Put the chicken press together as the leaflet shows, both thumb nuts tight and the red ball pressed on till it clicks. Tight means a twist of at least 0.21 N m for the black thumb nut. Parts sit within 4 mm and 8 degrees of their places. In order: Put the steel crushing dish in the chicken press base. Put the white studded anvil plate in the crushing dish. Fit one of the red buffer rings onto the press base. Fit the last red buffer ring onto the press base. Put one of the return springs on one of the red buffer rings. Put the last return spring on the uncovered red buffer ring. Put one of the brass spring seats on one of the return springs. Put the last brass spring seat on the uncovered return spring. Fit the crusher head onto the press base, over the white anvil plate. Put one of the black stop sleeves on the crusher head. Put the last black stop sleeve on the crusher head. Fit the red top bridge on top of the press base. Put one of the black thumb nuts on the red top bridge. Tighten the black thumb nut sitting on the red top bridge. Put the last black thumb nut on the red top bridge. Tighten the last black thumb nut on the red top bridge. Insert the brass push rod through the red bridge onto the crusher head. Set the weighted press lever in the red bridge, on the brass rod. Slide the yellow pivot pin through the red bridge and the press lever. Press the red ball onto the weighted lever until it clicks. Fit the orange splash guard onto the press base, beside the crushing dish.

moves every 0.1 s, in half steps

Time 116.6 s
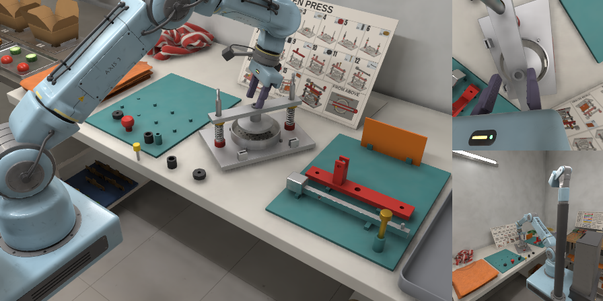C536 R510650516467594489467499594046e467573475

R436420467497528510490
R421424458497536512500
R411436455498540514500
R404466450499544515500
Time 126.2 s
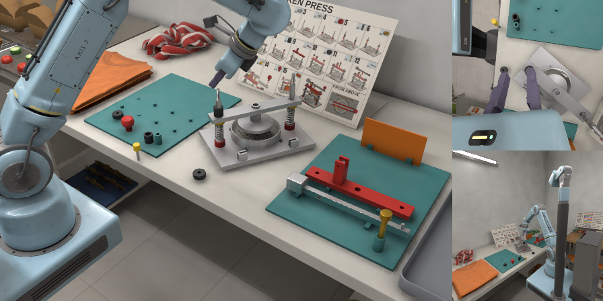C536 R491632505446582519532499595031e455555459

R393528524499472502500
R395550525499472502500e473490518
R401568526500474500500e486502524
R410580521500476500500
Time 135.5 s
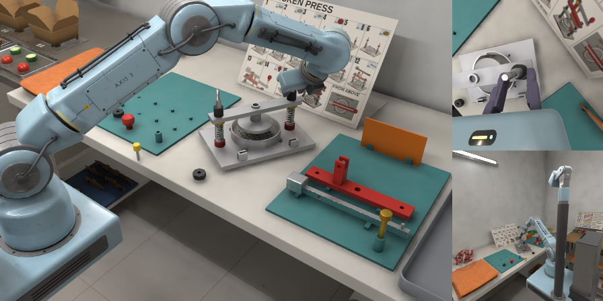C536 R542649521478580556593500536031e479585467

R513438464
R514440467
R511456477
R507472486
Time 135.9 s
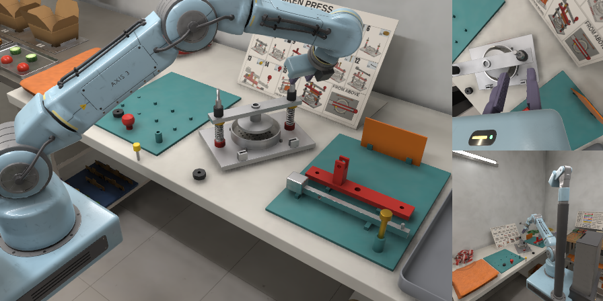C536 R544637514478580557593500536031e479581463

R503488495
R501496498
hold
hold
B500498500
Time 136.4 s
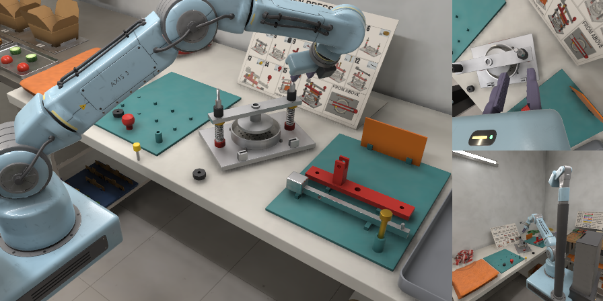C536 R545635513478580556593500537031e479581462

B500490500
B500480500
B500469499
B500460499
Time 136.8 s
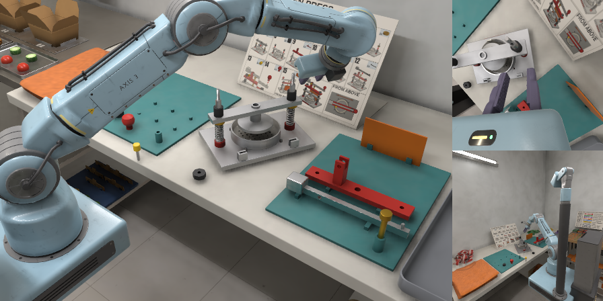C536 R551635508478580556593500536031e485581457

R501500498 B500452499
B500446499
B500441499
B500437499
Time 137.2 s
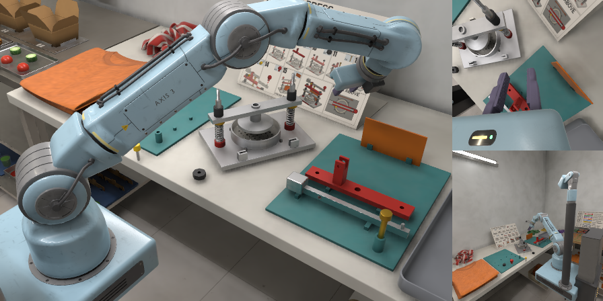C536 R569635493478580556593500536031e503581442

B501436499
B501436499
B500438499
B500443499
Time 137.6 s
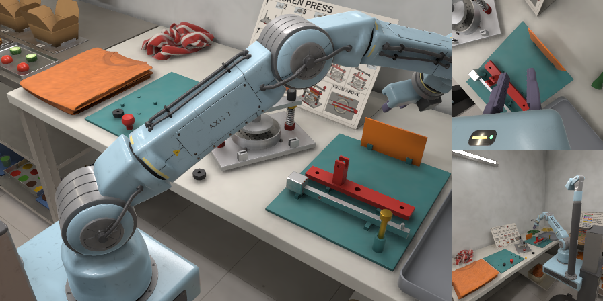C536 R592635475478580557593500536031e526581424

B500448500
B500455500
B501464499
B501473499
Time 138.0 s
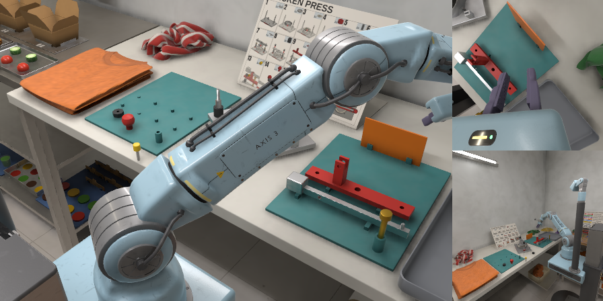C536 R608635462479580557593500536031e542581411

B500483500
hold
hold
hold
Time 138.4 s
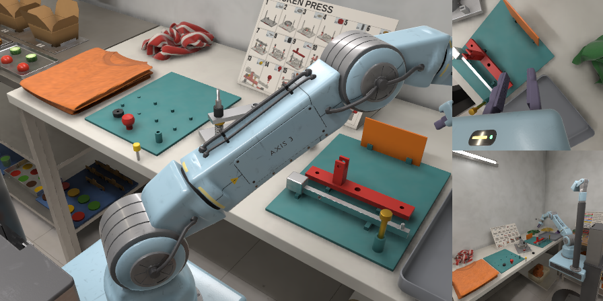C536 R611635459479580557593500536031e545581409

hold
hold
hold
R487506500498494499517
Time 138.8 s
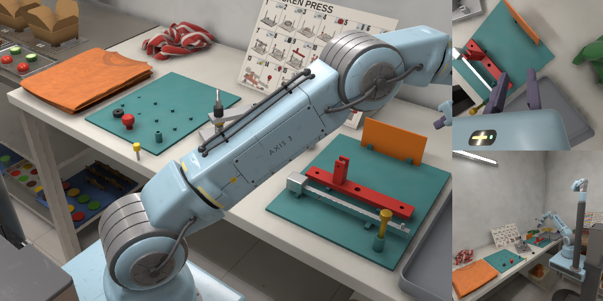C536 R611636459478580556593500536031e545581409

R467516500495488497500
R437530502489478495500
R413544501486468493500
R398552501483462490500
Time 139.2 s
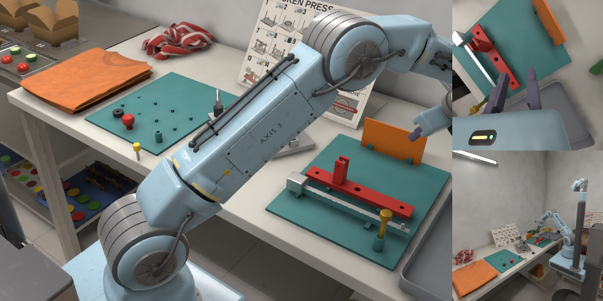C536 R599642460473584547586499550031e539574411

R387556500482458487500
R389556501483458485500
R400558502484462486500
R427566501489472490500
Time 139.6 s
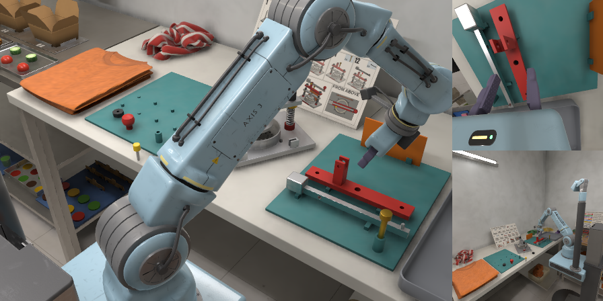C536 R573657460472592526565498576048e527565417

R458570500494484495500
R483558499496492498500
R496538500
R498520499
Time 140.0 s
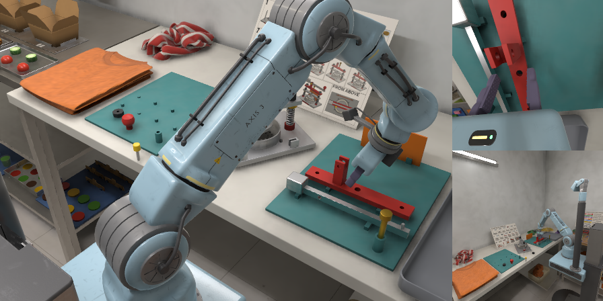C536 R569668460472593522561499579048e528567421

R500506500
hold
hold
hold
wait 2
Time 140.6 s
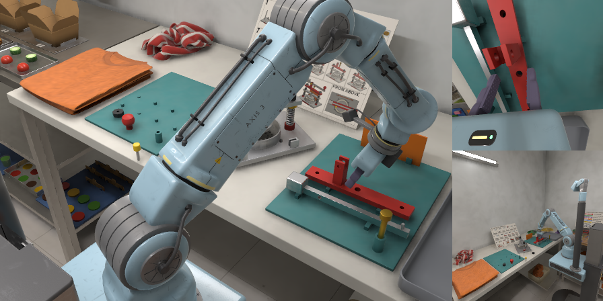C536 R569668460472593522561499579048e528568421

R501510503
R501522503498500499500
R501530503
R499530502
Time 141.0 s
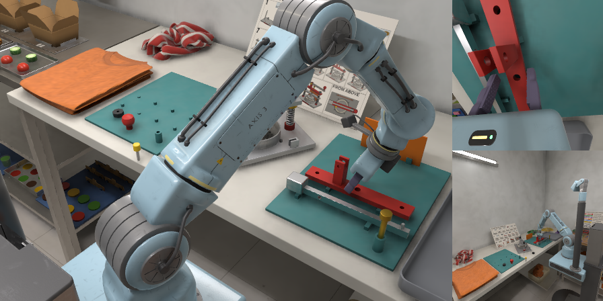C536 R569673461472594522561500579048e529570422

R500530500
R499530497
R497522496
R496512494
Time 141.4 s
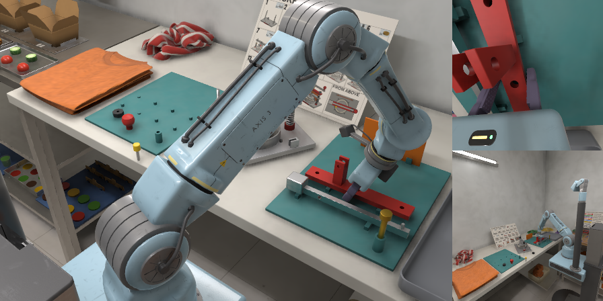C536 R569679460473594522561500579048e532573423

R495504496
hold
R500500500
R501500498500500500460
R501500498500500500460
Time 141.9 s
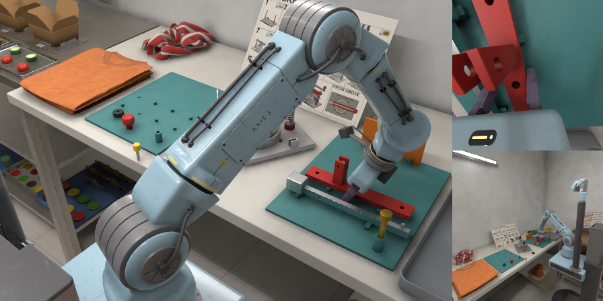C536 R569679460473594522561500579048e532573423

R500500500501500498460
R500500500500500500460
hold
hold
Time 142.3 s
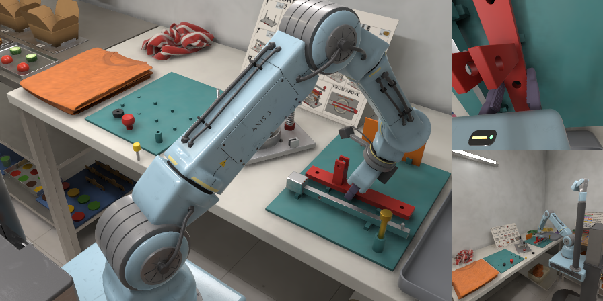C536 R569679460473594522561499579036e532573423

hold
hold
R500488500
R499472502500498500500
R495448506500488500500
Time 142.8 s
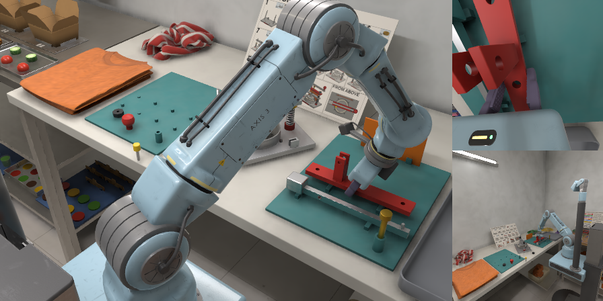C536 R568675460472594521560499580036e531571423

R490434513500476500500
R482434525500454500500
R474442536500434500500
R469450543499424502500
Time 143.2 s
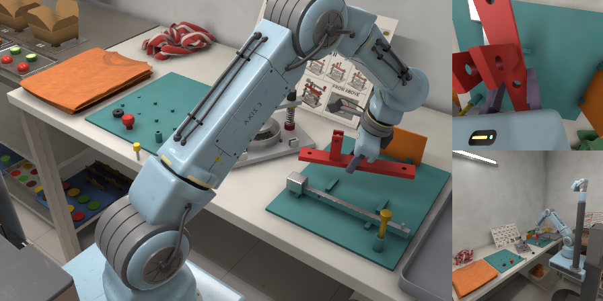C536 R565663465468594512531499595036e526567423

R469452543499420502500
R471454544500418500500
R471456544500418500500
R471456544500418500500
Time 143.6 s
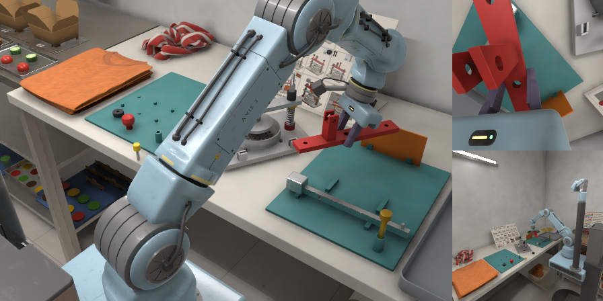C536 R557652475468594488462499592036e523568428

R471456544500418500500
R473456543500420500500
R473456543500420500500
R474456545500420500500
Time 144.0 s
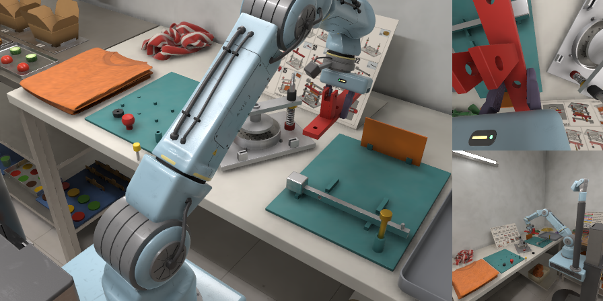C536 R551642485482594471415499552036e517568435

R474454547500418500500
R474456545500420500500
R474458545500420500500
R474466547500420500500
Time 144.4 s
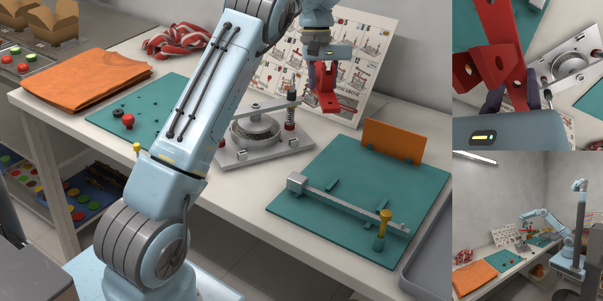C536 R545633495502594466400500492036e510568440

R474474550500420500500
R474478550500418500500
R474480550501418498500
R472480551502418501500
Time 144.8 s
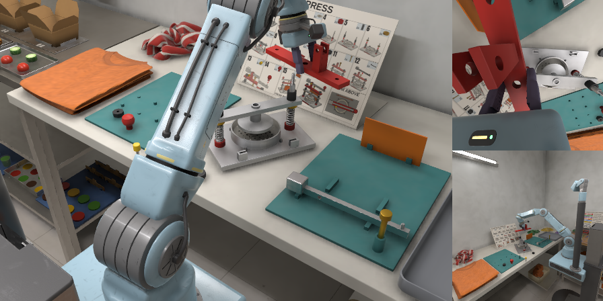C536 R539629506522594474424500435036e504566443

R473480554502418501500
R473480554502420501500
R472482551500420500500
R469482552502418501500e500492491
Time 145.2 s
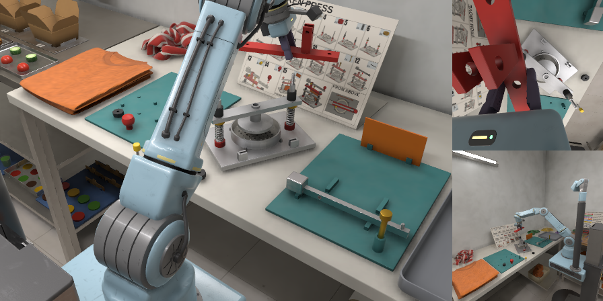C536 R534625516532594489468500405036e500565443

R469480552502420501500
R474480547502426501500
R476484542502438501500
R482488529502456501500
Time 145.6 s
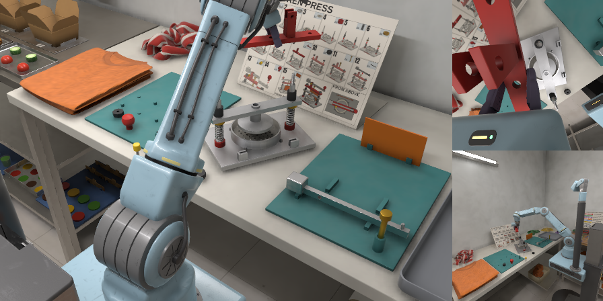C536 R527621527533594510528500404036e501564442

R490492517502472501500
R495496506
R499498502500496500500
hold
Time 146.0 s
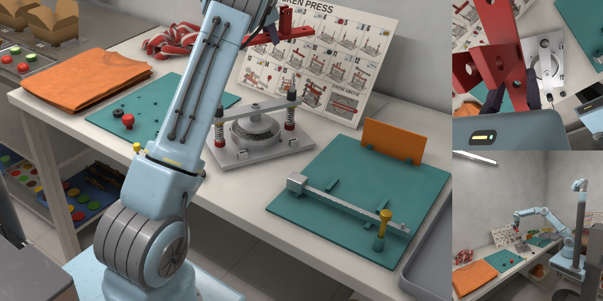C536 R526621529531594513537500407036e501564442

hold
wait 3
R496504489
R492512479502502501500
R486522465
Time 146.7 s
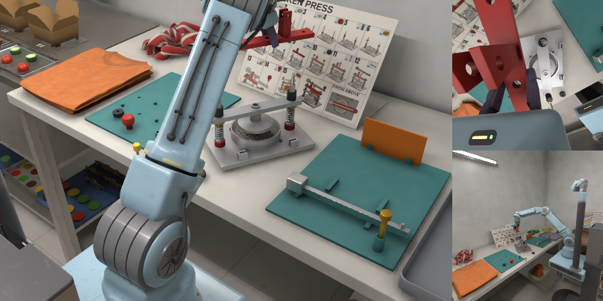C536 R526622527531594513536501407036e501562440

R480532453
R476536447503500499500
R478538443
R477536445
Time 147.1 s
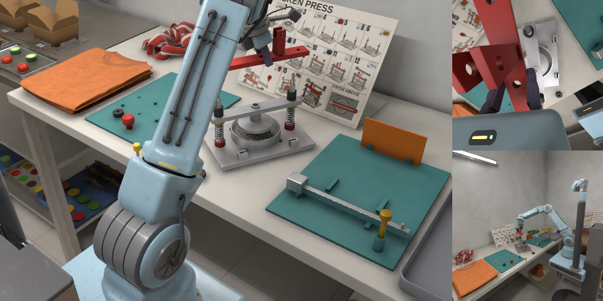C536 R521630516532594514536502407036e501556432

R480532453502502501500
R486526469e503492484
R493520486
R499518497
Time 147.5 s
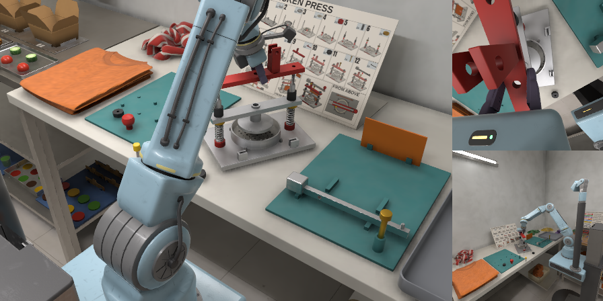C536 R518637509532594514535502406036e501554428

R498516499
R501510498
hold
hold
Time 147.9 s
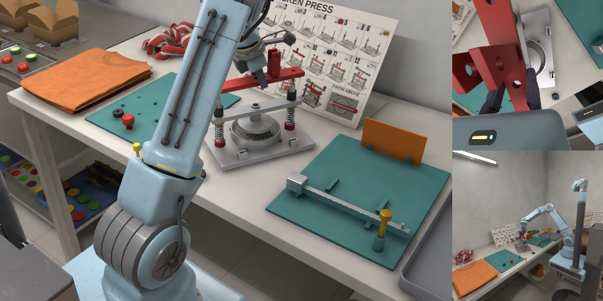C536 R518639509532594514535502406036e501554429

hold
R498516499
R498532499
R498530499
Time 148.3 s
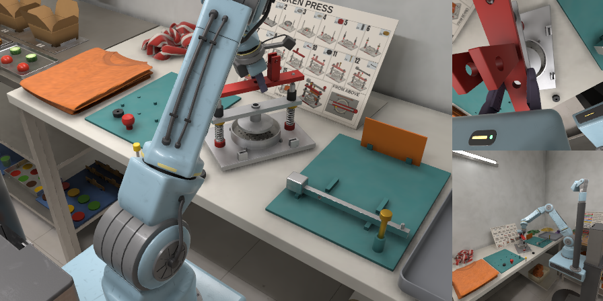C536 R518643509532594514535502406036e502556430

R499516497
R499504497500500500500
hold
hold
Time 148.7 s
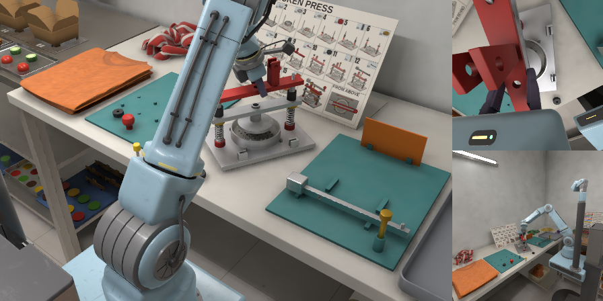C536 R518645509532593514535502406036e502556431

R498502499500500500514
R498502499500500500510
hold
hold
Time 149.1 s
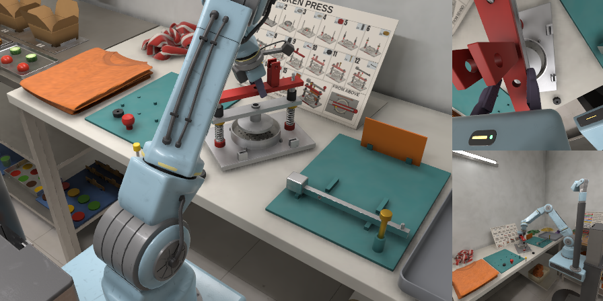C536 R518646509533593514535502406046e502556431

hold
hold
R502488496
R503474495
R502444496
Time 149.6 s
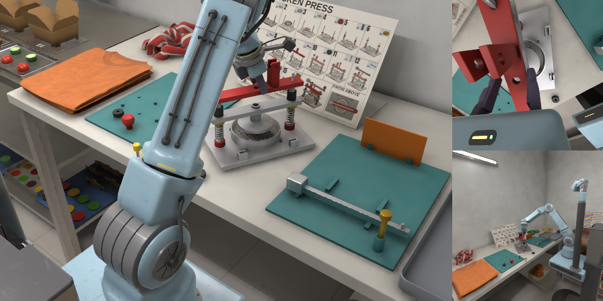C536 R518642508532593514535502406046e501555430

R499424502500500500496
R492422503
R485438504499500502500
R464476512497500505500
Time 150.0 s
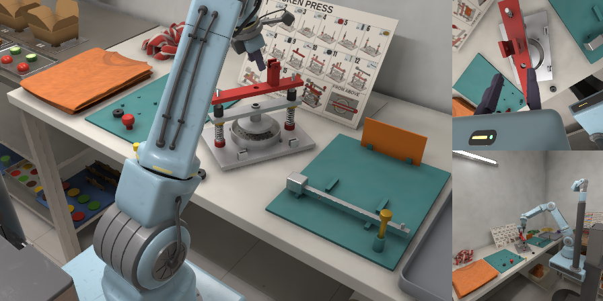C536 R516627509531594515535503406042e498551425

R437508521497500505500
R411534529497498507500
R394546532496498509500
R387552533495498511500
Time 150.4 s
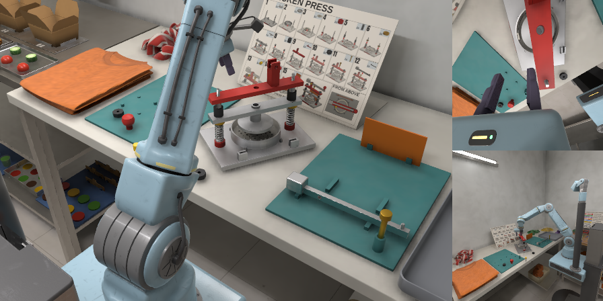C536 R495634515525596512536502407042e494554433

R385552534495498511500
R385550534495496511500e477540562
R384552536495496511500
R388552536497498512500
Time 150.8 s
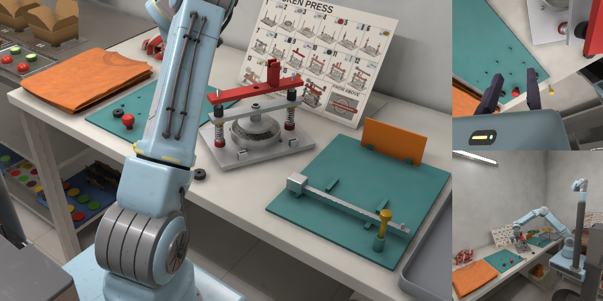C536 R470646523517598508538501408042e488562446

R385552533497498512500
R385552534495498511500
R386550535495498511500
R386550535497496512500
